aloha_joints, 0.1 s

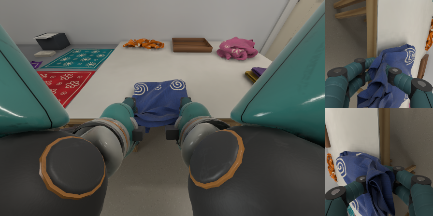R joints 88 24 -117 124 -161 95 139, 379 -51 818, 76 0 -65, -65 -1 -76, 4, tips 0 -11 143, 12 11 145, -12 10 144. L joints 90 25 -121 126 -162 95 141, 379 71 818, 77 1 -64, 64 -2 77, 3, tips 0 11 144, 12 -10 145, -12 -10 145. Torso joints 487. Base. Head 0 45. Camera 189 0 1046, 71 0 -71, 0 -100 0
[1.567, 0.432, -2.115, 2.201, -2.828, 1.653, 2.466, 0.03, 0.000, 0.011, 0.144, 0.012, -0.010, 0.145, -0.012, -0.010, 0.145, 1.537, 0.410, -2.047, 2.166, -2.806, 1.655, 2.421, 0.03, 0.000, -0.011, 0.143, 0.012, 0.011, 0.145, -0.012, 0.010, 0.144, 0.487, 0.000, 0.000, 0.000, 0.001, 0.787]

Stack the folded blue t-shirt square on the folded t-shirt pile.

[1.593, 0.448, -2.098, 2.231, -2.805, 1.657, 2.459, 0.00, 0.000, -0.004, 0.137, 0.012, 0.001, 0.140, -0.012, 0.002, 0.140, 1.557, 0.426, -2.026, 2.197, -2.784, 1.666, 2.412, 0.00, 0.000, 0.003, 0.136, 0.012, 0.001, 0.141, -0.012, 0.000, 0.140, 0.487, 0.000, 0.000, 0.000, 0.001, 0.786]
